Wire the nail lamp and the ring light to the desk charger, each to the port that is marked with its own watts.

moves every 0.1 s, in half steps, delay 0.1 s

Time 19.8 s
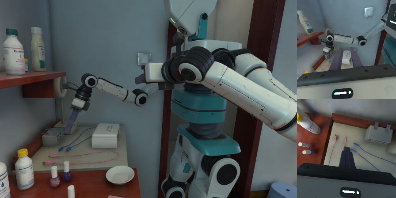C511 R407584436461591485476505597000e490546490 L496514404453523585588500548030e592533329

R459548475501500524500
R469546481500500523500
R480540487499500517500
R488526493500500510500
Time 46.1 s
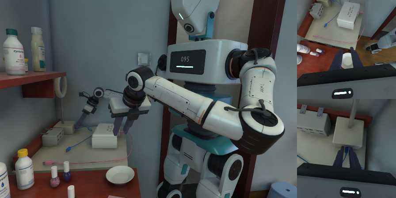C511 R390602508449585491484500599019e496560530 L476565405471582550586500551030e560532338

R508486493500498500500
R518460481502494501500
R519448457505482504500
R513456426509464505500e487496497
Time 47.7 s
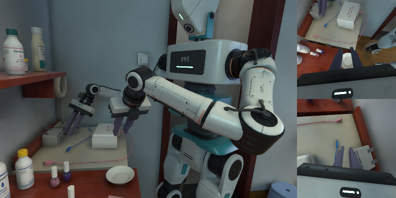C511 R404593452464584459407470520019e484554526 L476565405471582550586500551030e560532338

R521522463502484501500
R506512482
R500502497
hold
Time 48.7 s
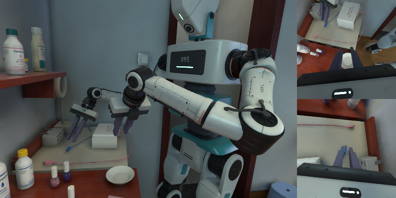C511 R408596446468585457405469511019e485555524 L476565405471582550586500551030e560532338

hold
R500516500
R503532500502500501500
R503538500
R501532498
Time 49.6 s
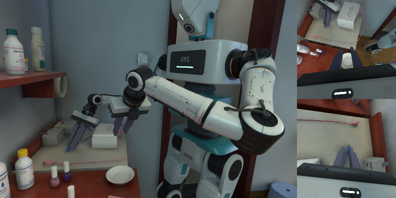C511 R408605446467584458406468511019e487557523 L477565405471582550586500551030e560532338

R486516502
R492516501501500493495
R496514502499500482500
R492502501496500469500
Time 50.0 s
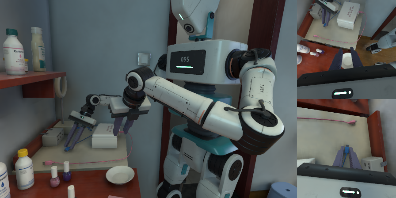C511 R405607446469585458405471511019e484556520 L476565405471582550586500551030e560532338

R495502503496500463500
R497502500496500466500
R500504500499500476500
R500506500498500486500
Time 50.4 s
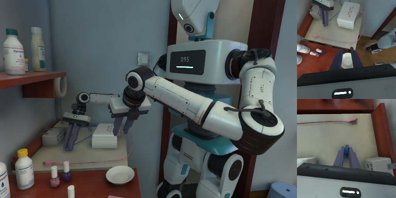C511 R404608447489589455401493511018e477552515 L476565405471582550586500551030e560532338

R502506501
hold
hold
R502506501501500498490
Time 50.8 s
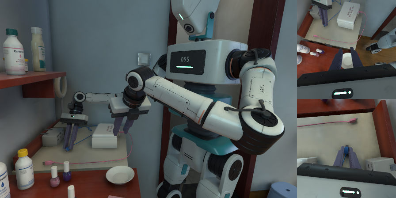C511 R404608447494589454401499511018e474550512 L476565405471582550586500551030e560532338

hold
hold
R502506501502500501500
hold
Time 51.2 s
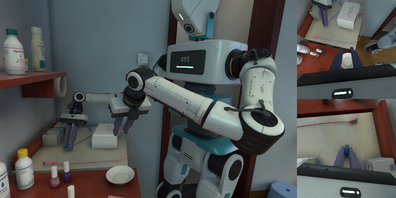C511 R404608446495589454401500511018e474550512 L476565405471582550586500551030e560532338

hold
R497490508498510496500
R492474514495522491500
R485470516487534487500
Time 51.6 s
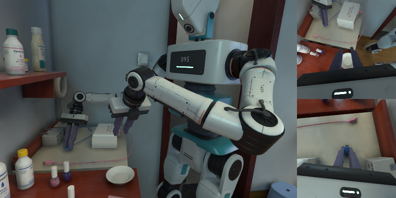C511 R404606447494589454401502516018e474550513 L476565405471582550586500551030e560532338

R486480514485544483500
R486488514484548482500
R486490514484548482500
R488492516484550482500
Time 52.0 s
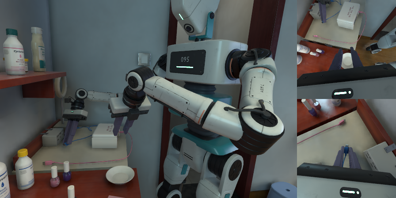C511 R401602451489584447413518546018e478553516 L476565405471582550586500551030e560532338

R488494516484550482500
R486496517484548482500
R486498517482548481500
R489498517481548482500
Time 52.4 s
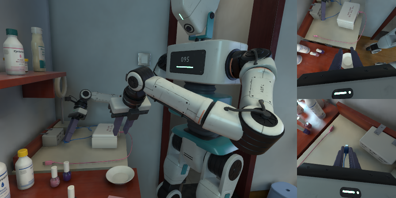C511 R398601455479579442439536571018e483556518 L476565405471582550586500551030e560532338

R489500520484548482500
R487502520484548482500
R487506520485546483500
R480510525489532488500
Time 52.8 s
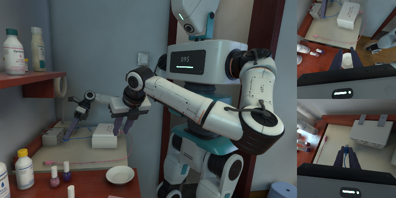C511 R395601459469575441473552581018e489560518 L476565405471582550586500551030e560532338

R476514527495516493500
R481510518
R492504507500502500500
hold
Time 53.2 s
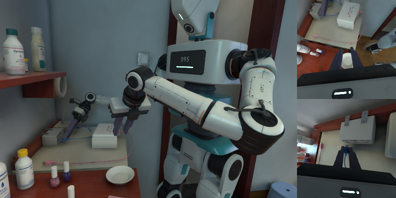C511 R391603463465574442485556581018e488560518 L476565405471582550586500551030e560532338

hold
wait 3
R501502498
hold
hold
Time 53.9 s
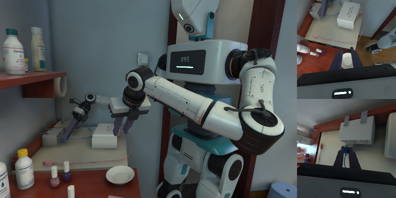C511 R392603463465574442485556581018e488560517 L476565405471582550586500551030e560532338

hold
R498498499500502500500
R492496497499504502500
R491496495500504503500
R490498497
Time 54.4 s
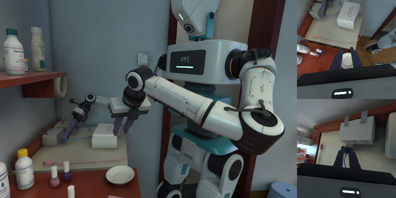C511 R391603463464573443486556581018e488560517 L476565405471582550586500551030e560532338

R488500498
R488500498
R488498498
R491500498499502502500
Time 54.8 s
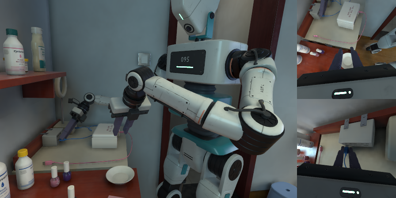C511 R389603462463574443486556582018e486559516 L476565405471582550586500551030e560532338

R493500499499502502500
hold
hold
R496500499512502504500
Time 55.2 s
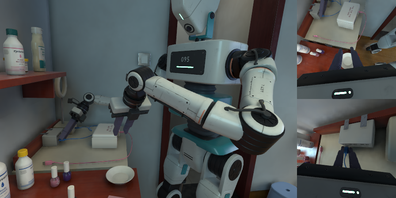C511 R389603462463574443486556581018e487559516 L477565405471582550586500551030e560532338

R494502498525502507500
R494502498531500506500
R494502498531500506500e492498484
R494502501531500509500
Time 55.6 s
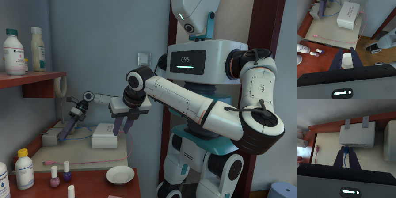C511 R389603462461582457486540590018e485559514 L477565405471582550586500551030e560532338

R494502501531500509500
R494502501532500508500
R494500501532500508500
R494500501529500508500
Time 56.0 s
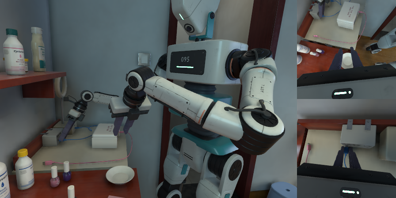C511 R389603462456587478484517597018e483558510 L477565405471582550586500551030e560532338

R494498501528500507500
R494498501516500505492
R496498499505500504492
R496498499500500503492
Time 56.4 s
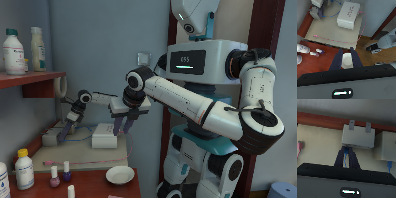C511 R388603462454588492484500599016e481557508 L476565405471582550586500551030e560532338

hold
hold
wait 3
R496498499500500497500
R494496501502500488500
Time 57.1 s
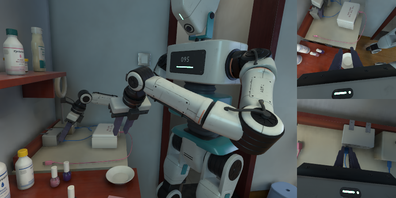C511 R388603462454588493484500599016e481557507 L476565405471582550586500551030e560532338

R494496501504500482500
R494496501504502482500
R493496499502502488500
R488498498501500496500
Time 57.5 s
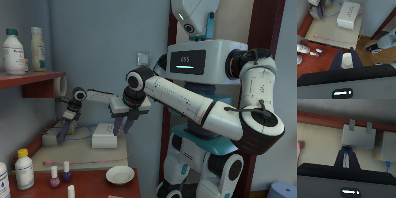C511 R388602462466594495485500599016e475552502 L477565405471582550586500551030e560532338

R483498499
R481500498
R478500498
R478500498
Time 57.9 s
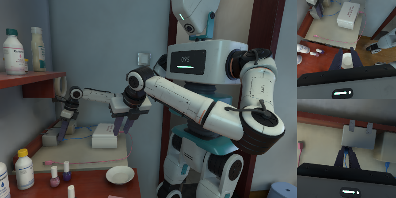C511 R387602462468595495484500599016e473550501 L477565405471582550586500551030e560532338

hold
hold
R490500500498502506500
R499500502498502506510
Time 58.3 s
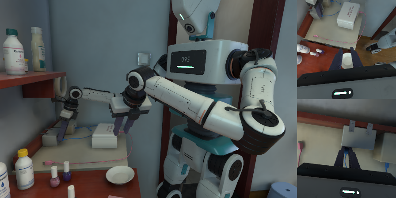C511 R387602462468595495484500599016e473551501 L477565405471582550586500551030e560532338

R500500500499502504508
hold
hold
R500500500
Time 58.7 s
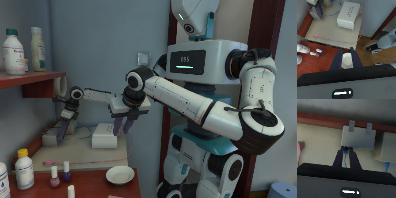C511 R387602462467594495485500599024e474552502 L476565405471582550586500551030e560532338

hold
R500500500499500502500
R506502502497498513500
R510504503496498525500
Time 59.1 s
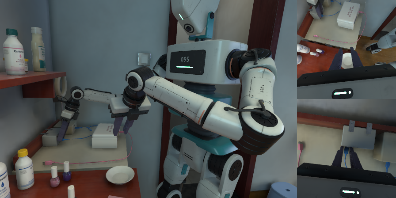C511 R388602462463593494484500599024e476554504 L476565405471582550586500551030e560532338

R509502502498500519500
R503500500
hold
R500502500500500500476
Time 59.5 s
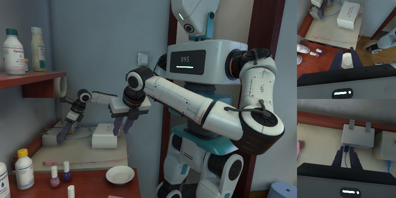C511 R389603462455589493484500599024e481557507 L476565405471582550586500551030e560532338

hold
hold
hold
hold
hold
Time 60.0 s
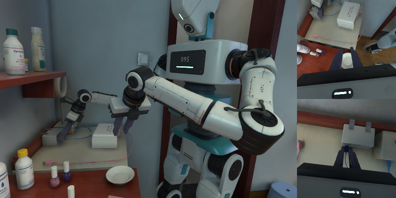C511 R389603462455589493484500599016e481557507 L476565405471582550586500551030e560532338

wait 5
R496500499
R491500498
R487500497
R482500496
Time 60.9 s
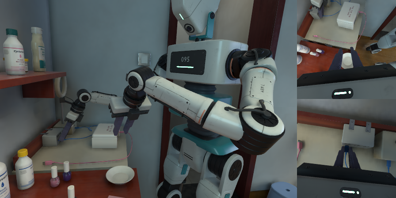C511 R388603462456590493484500599016e480556506 L477565405471582550586500551030e560532338

R484500498
R486500499
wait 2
R494500501
R502500501
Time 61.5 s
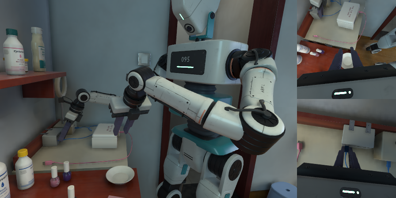C511 R388603462457590493484500599016e480556506 L477565405471582550586500551030e560532338

R504500501
hold
hold
R500500500500500500500
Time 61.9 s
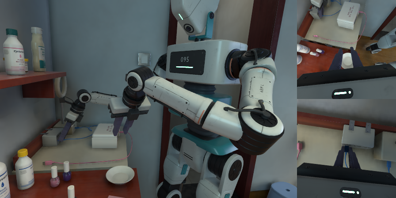C511 R388603462455589493484500599016e481557507 L476565405471582550586500551030e560532338

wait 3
R502500501500500500510
R502500501500500500507
hold
hold
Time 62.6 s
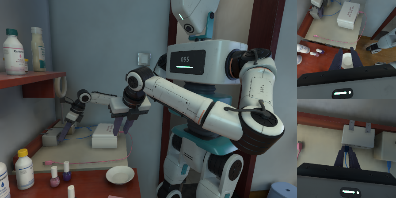C511 R388603462455589493484500599016e481557507 L476565405471582550586500551030e560532338

hold
hold
R501498498
R509480489498498499500
R521458476497498498496
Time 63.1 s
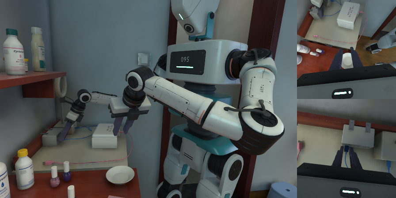C511 R389601461455589492484500599023e481557507 L476565405471582550586500551030e560532338

R525462446490494500500
R523480413481490498500
R522494395476486499500
R520498391473484499500
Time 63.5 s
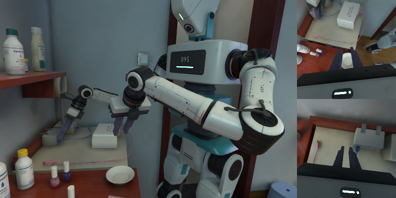C511 R394596445457588478477513597019e482558502 L476565405471582550586500551030e560532338

R521500397473486499500
R519500402476488499500
R517504417483490499500
R514508434489492501500
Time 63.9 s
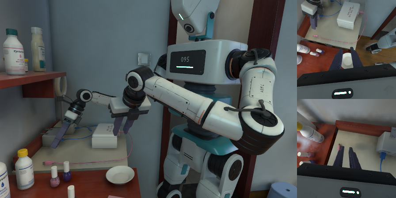C511 R398596424460583460469529591019e483559494 L476565405471582550586500551030e560532338

R508506461494496501500
hold
hold
hold
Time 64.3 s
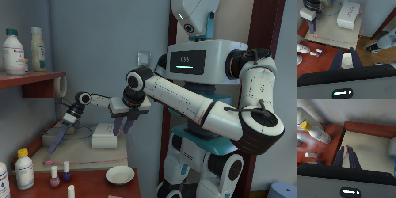C511 R399597419461582458467531589019e484559492 L476565405471582550586500551030e560532338

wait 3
R499500502
hold
hold
R494516498
R490530497
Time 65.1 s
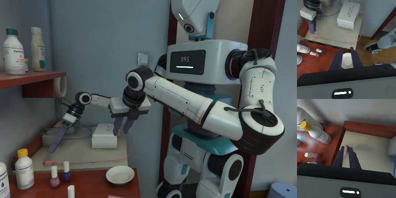C511 R399597419461582458467531589019e484559492 L476565405471582550586500551030e560532338

R492534497
R495530496499498502500
R497528498
R497526498
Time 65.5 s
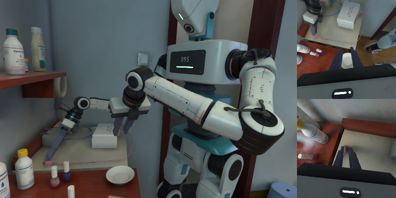C511 R397603418461581457466531589019e484559491 L476565405471582550586500551030e560532338

R498518493
R503518490
R506518487
R507518488504502498495
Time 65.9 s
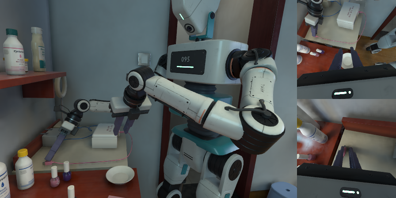C511 R397605416461580456466532588020e484559490 L477565405471582550586500551030e560532338

R505516497518502504500
R504504495530500511500
R505502494536500513500
R502502497533500513500
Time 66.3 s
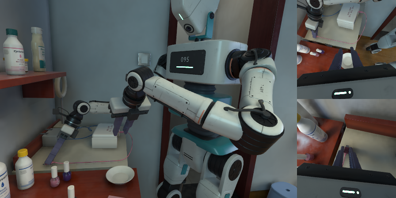C511 R398607415458584465465520592019e484558486 L476565405471582550586500551030e560532338

R502504501524500509500
R500506500513500506500
hold
hold
